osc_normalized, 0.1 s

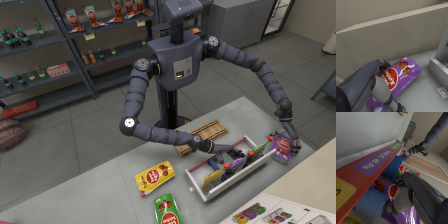R 669 -52 912, 94 9 -32, -11 99 -7, 53, tips 21 14 125, 21 82 126, 4 80 126, -13 87 122, -27 98 106. L 689 287 841, 12 -42 -90, -99 -12 -8, 96, tips 15 20 119, 21 -114 120, 4 -115 121, -12 -114 118, -27 -108 99. Base. Camera 805 -442 1658, -60 28 -75, 47 88 -5

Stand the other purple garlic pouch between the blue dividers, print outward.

[0.000, 0.000, 0.000, 0.000, 0.000, 0.000, 0.21, 0.000, 0.000, 0.000, 0.000, 0.000, 0.000, 0.000, 0.000, 0.000, 0.000, 0.000, 0.000, 0.000, 0.000, 0.000, 0.043, 0.005, 0.029, 0.000, 0.000, 0.000, -1.00, 0.000, 0.000, 0.000, 0.000, 0.000, 0.000, -0.001, 0.008, -0.005, 0.000, 0.000, 0.000, 0.000, 0.000, 0.000, 0.000, 0.000, 0.000]
